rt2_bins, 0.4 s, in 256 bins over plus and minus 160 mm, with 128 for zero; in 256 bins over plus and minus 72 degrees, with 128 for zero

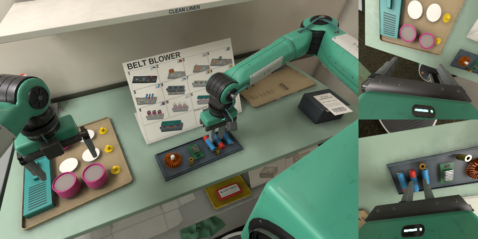R 449 -47 48, -1 0 -100, 14 99 0, 25. L 491 390 188, 0 0 -100, 0 -100 0, 110. Base. Camera 96 294 610, 62 -35 -70, -52 -85 -4

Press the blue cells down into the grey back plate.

0 128 131 119 128 128 128 196 128 128 128 128 128 128 0 128 128 128
